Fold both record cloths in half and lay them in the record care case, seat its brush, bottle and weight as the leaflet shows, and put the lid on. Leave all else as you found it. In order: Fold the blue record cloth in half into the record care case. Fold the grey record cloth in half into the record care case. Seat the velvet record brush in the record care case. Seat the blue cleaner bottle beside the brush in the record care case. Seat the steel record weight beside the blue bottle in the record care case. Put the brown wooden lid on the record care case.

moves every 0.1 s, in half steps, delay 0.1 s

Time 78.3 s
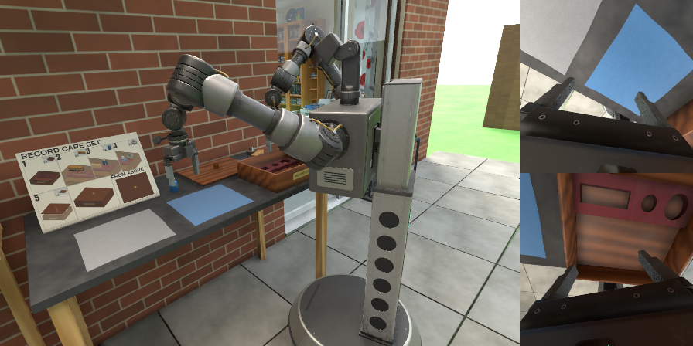C520 R512584553500600500551500586110e557477584 L427588483500600500550500587110e458505430

hold
R500496500 L500496500
R500488500e500488500 L500488500e500488500
R500476500e500476500 L500476500e500476500
R502464500e498462500 L502462500e500462500
R502454500e500454500 L502452500e500454500
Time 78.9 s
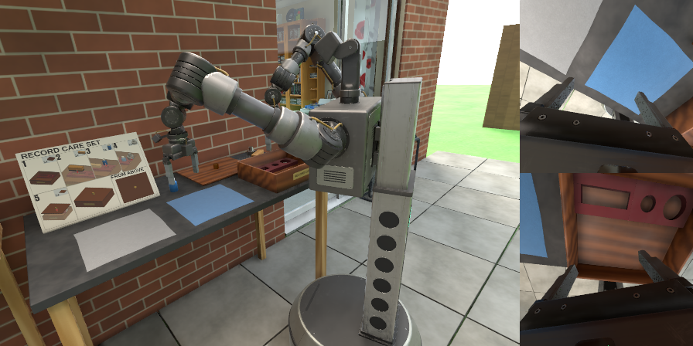C520 R512581553500600500551500586110e557473584 L427585483500600500550500587110e458501430

R500442500e506448499 L500442500e502448500
R500442500e506450499 L500444500e502448502
R500448500e504452499 L500450500e502452500
R500454500e500454500 L500452500e500454500
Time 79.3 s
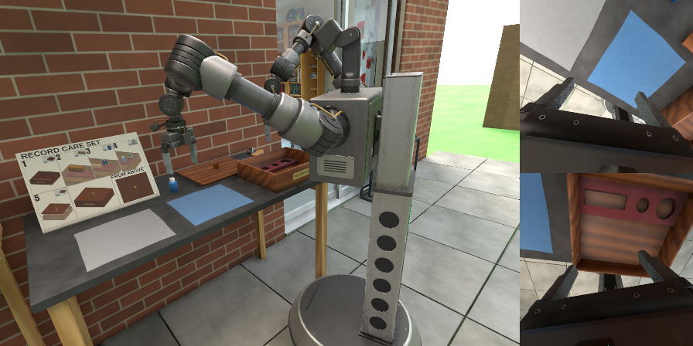C520 R512570553500600500551500586110e558463584 L427574483500600500550500587110e459491430

R500454500e500454500 L500454500e500454500
R500456500e498454500 L500456500e500454500
R502454500e500454500 L500454500e500454500
R502454500e500454500 L502452500e500454500
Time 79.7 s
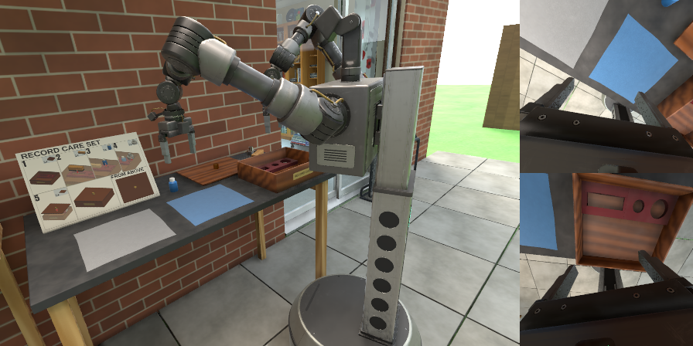C520 R512561553500600500551500586110e558454584 L427566483500600500550500587110e458482430

R500452500e502454500 L500450500e500454500
R500456500e500456500 L500456500e500456500
R500456500e500456500 L500458500e500456500
R500458500e498456500 L500458500e500456500
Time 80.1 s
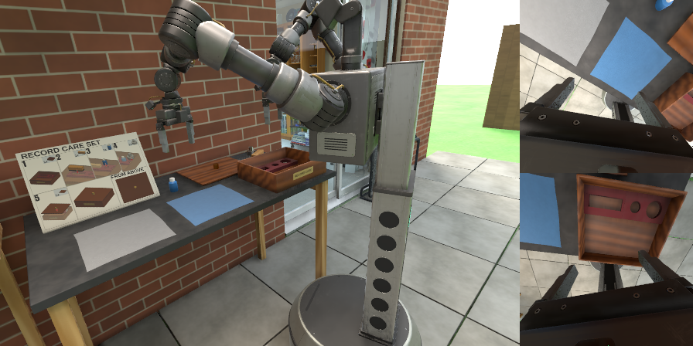C520 R512552553500600500551500586110e558446584 L427557483500600500550500587110e459473430

R500454500e500454500 L500454500e500454500
R500456500e498454500 L500454500e500456500
R500456500e498454500 L502456500e500456500
R500456500e498456500 L502456500e500456500
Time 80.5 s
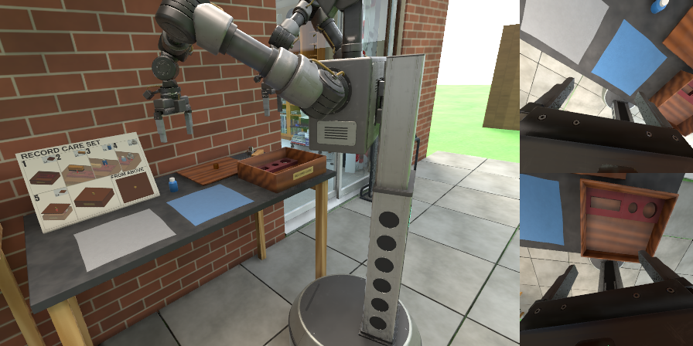C520 R512544553500600500551500586110e558437584 L427548483500600500550500587110e458465430

R500460500e498456500 L500460500e498458500
R502468500e492462501 L500468500e496462501
R502482500e492476501 L500482500e496476501
Re496490501
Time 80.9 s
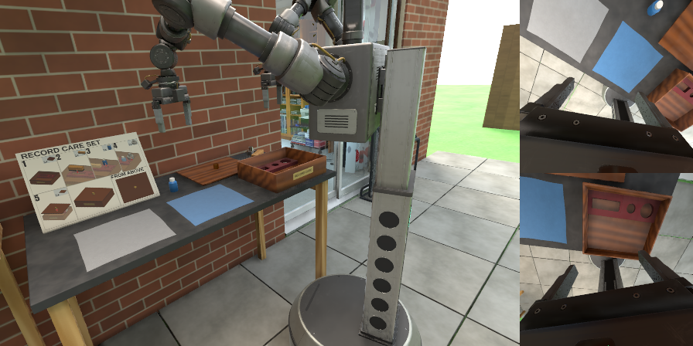C520 R512537553500600500551500586110e557430584 L427541483500600500550500587110e458457430

hold
hold
hold
hold
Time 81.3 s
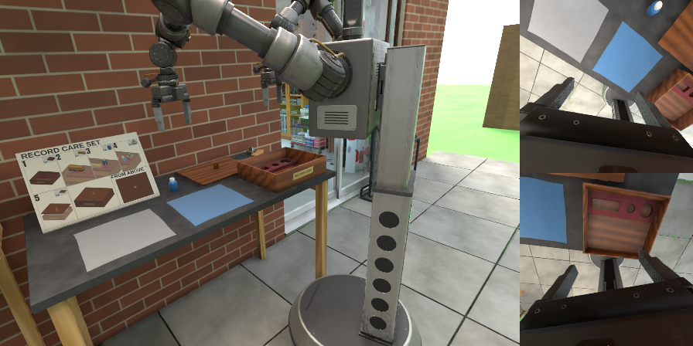C520 R512537553500600500551500586110e557429584 L427541483500600500550500587110e458457430

B500500505
B500500519
B500500538
L499500494 B500500551
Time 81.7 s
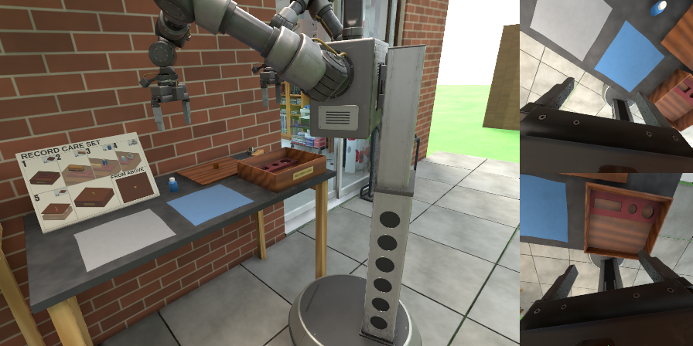C520 R509537550500600500546500589110e552429582 L428540475500600500545500589110e461457424

B500500554
B500500548
R500500500 B500500534
R501500506 B500500515
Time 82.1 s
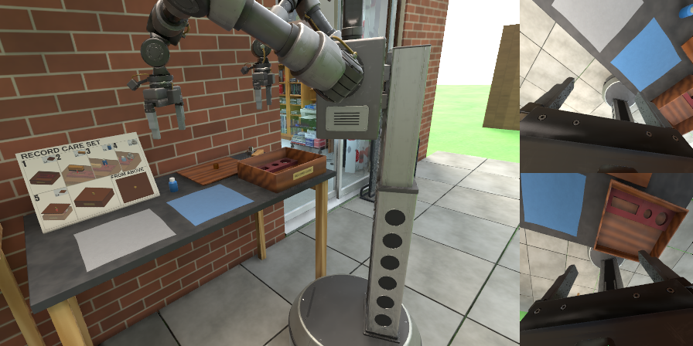C520 R501536537500600500533500594110e540429577 L431541452500600500533500595110e472457407

L501498510
hold
hold
hold
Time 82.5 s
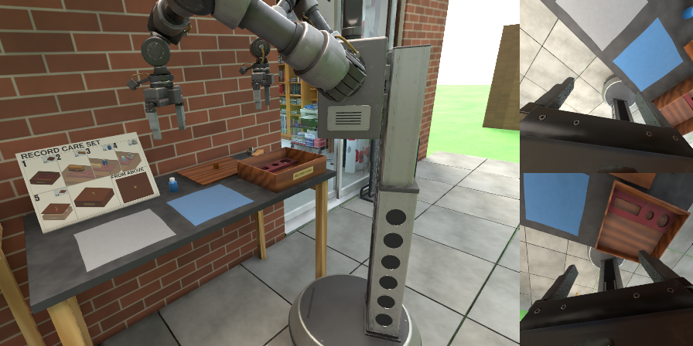C520 R501537538500600500533500594110e539430577 L432541453500600500532500595110e472457407

hold
hold
hold
R500502502500502500478 L501500504500502500478
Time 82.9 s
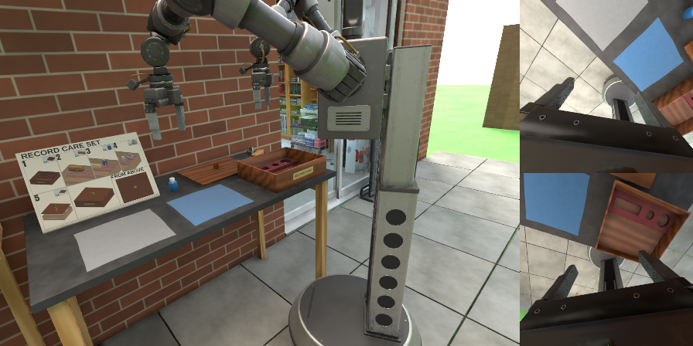C520 R501536538500600500533500594110e539430577 L432541452500600500532500595110e472457407

R496506499500508500500 L499506506500508500500
R489514494500518500460 L496514511500518500460
R478528489500534500460 L491526522500534500460
R470540486500550500460 L487538534500550500460
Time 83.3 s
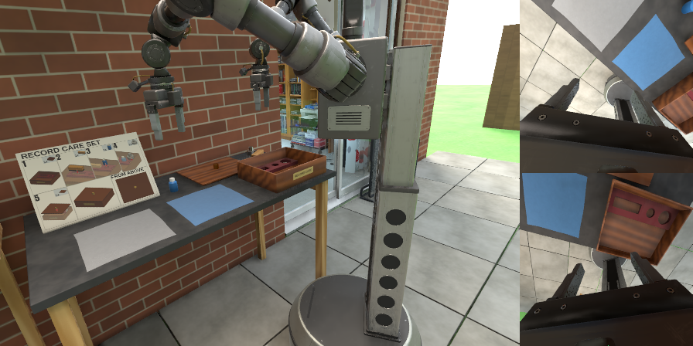C520 R499539537500600500544500590070e536432576 L431543455500600500543500590078e470459409

R459554482500564500470 L484548545500564500462
R455560480500574500500e438548477 L481556551500574500500e468534547
R450564477500578500500e436552475 L482558555500580500500e466544547
R450564477500580502500e440556476 L483558553500580500500e466548547
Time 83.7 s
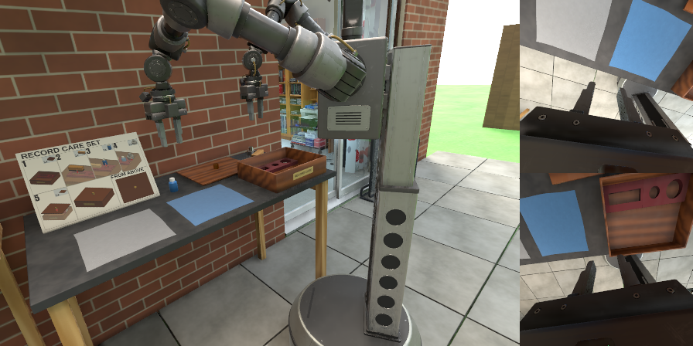C520 R491550533501600500580499560040e524441571 L428553464501600500580500560040e465465418

R450564477500580502500e440562478 L485558553500580502500e473542548
R448564479500580502500e445564480 L487560552500580502500e474546546
R446564480498580502500e445570484 L487560552500580502500e477544548
R445566482500580502500e443584496 L487560552500580500500e479550548
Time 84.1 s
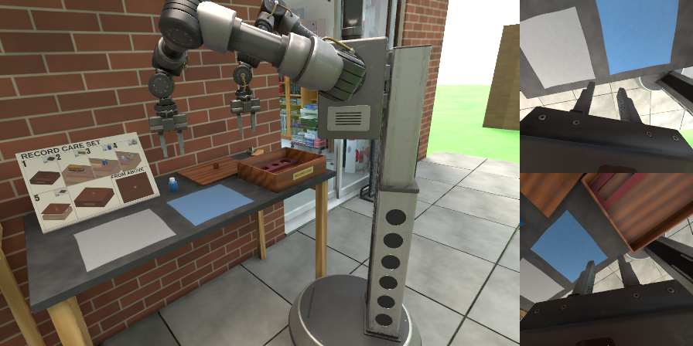C520 R481563529500600500599500511040e513453567 L425565474500600500599500511040e459473427

R445566482500580500500e445588498 L487558550500580500500e483544551
R445566482500580500500 L489558550500580500500e485548549
R445564482500580502500e458588488 L491558548500582500500e487546550
R447566483500578502500e460596490 L492560546502580500500
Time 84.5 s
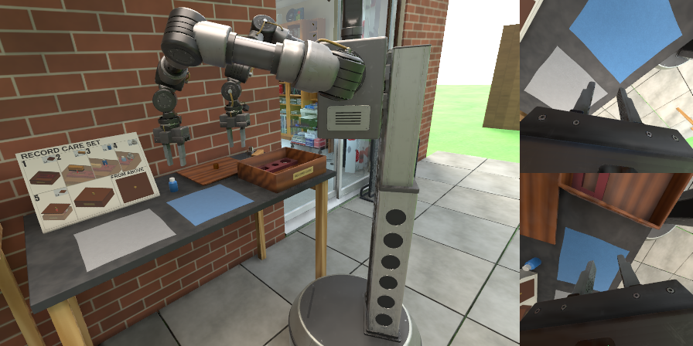C520 R470576525500600500591500458040e503470565 L423577484500600499591499458040e456483438

R452570487500570502500 L492564542502570502500e491552546
R456578490500558502500 L493574535500558502500e492558542
R468586490500542502500e476596487 L498586525500542502500e493564533
R479592493500526500500e481600493 L498592514500528500500e493574523
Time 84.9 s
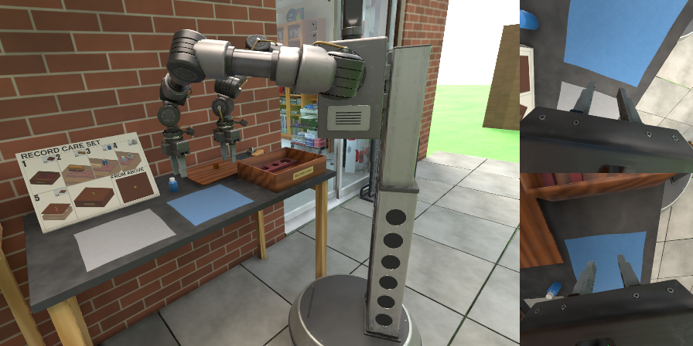C520 R461590523500600500567500426040e497488562 L421591491500600500567500426040e455493446

R492592497500512500500e486598502 L499590506
R498582500e492580499 L501582504
R500560500 L500560500500500502500
R502540500500500502500 L502540500
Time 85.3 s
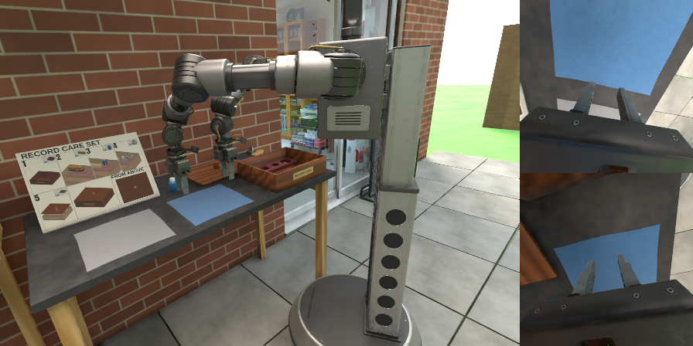C520 R460606523501600500563500422040e495504562 L421607492501600500563500422040e454506449

R502520500 L502518498
hold
hold
hold
R500510500 L500510500
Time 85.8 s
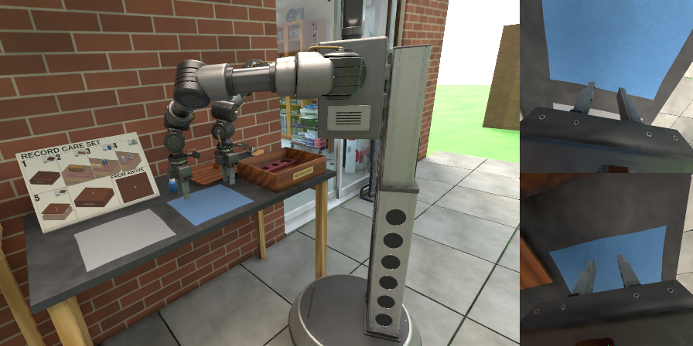C520 R461609523500600500563500422040e495506562 L421609491500600500563500422040e454507449

R500522498 L500524500
R500540498e501540496 L500542500
R500552498e501558496 L500554500
R500554500e503556495 L500554500
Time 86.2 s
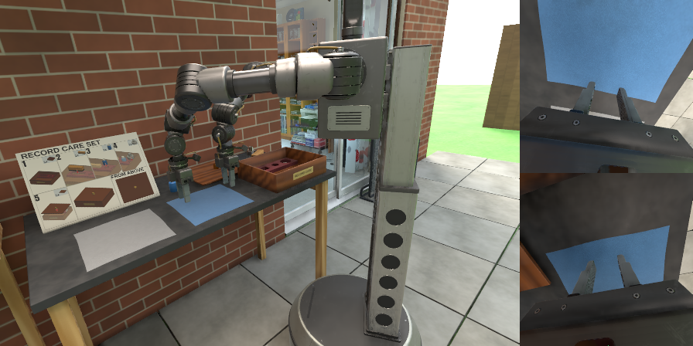C520 R460614522500600500563500422040e495513561 L421614491500600500563500422040e455513451

R500546500e503540492 L500546500e507546503
R500530500 L500528500e504536499
R502518498 L502516498
L500506500
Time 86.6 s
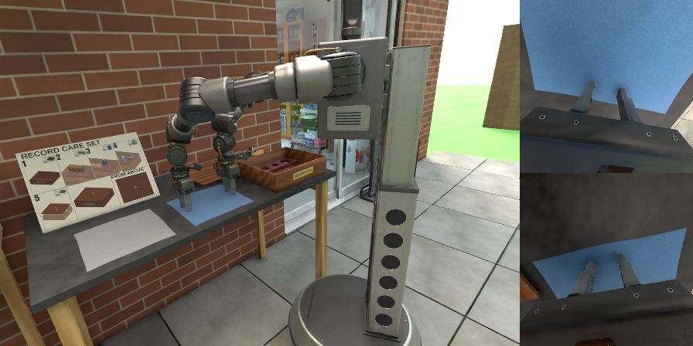C520 R460622522500600500563500422040e496519559 L421622491500600500563500422040e455519452

hold
hold
R500504500500500500490 L500506500500500500490
R500506500500500500490 L500508500500500500490
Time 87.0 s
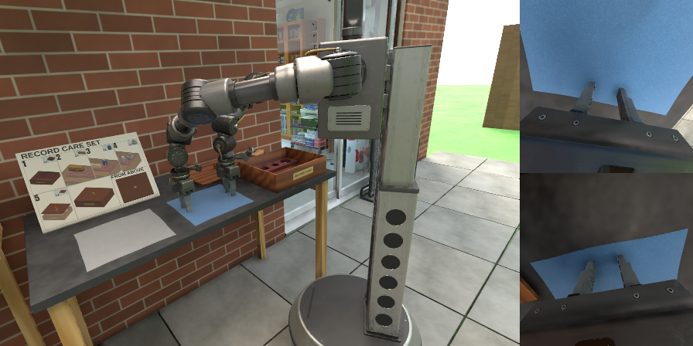C520 R460622522500600500563500422040e496519559 L421622491500600500563500422040e455520452

R500506500500500500490 L500508500500500500490
R498506502500500500490 L500508500502500500490
R498506502500500500490 L500508500502500500490
R498506502500500500490 L498508500500500500490
